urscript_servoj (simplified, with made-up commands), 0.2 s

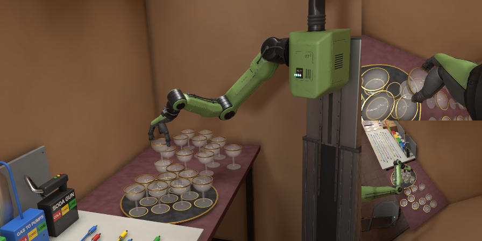R joints 18 37 97 -105 70, 488 -470 234, 0 0 -100, 19 -98 0, 77, tips 15 1 125, 24 93 126, 6 94 125, -10 44 55. Torso joints 821. Base. Camera 1365 846 774, -58 -77 -28, -78 62 -8
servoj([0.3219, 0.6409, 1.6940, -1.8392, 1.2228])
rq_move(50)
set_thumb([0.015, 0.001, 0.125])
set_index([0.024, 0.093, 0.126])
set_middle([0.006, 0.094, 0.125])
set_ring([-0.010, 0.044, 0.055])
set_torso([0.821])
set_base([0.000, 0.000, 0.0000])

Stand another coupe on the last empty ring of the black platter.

servoj([0.3443, 0.6334, 1.6596, -1.7979, 1.1746])
rq_move(90)
set_thumb([0.014, 0.016, 0.126])
set_index([0.023, 0.088, 0.126])
set_middle([0.006, 0.084, 0.124])
set_base([0.000, 0.000, 0.0003])
